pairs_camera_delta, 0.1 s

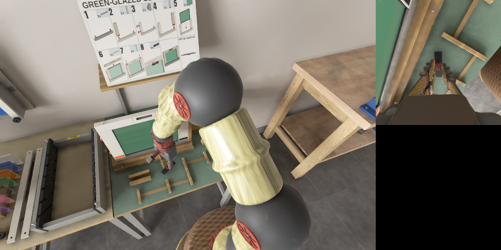R -97 195 904, -1 62 79, 76 52 -40, 18. Base. Head -19 52. Camera 874, 0 -62 -78

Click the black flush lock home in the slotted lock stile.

position x=+0 y=+5 z=+8 rotation rx=+0.0 ry=-0.4 rz=+0.3 | base forward=+0 left=+0 turn_left=+0.0
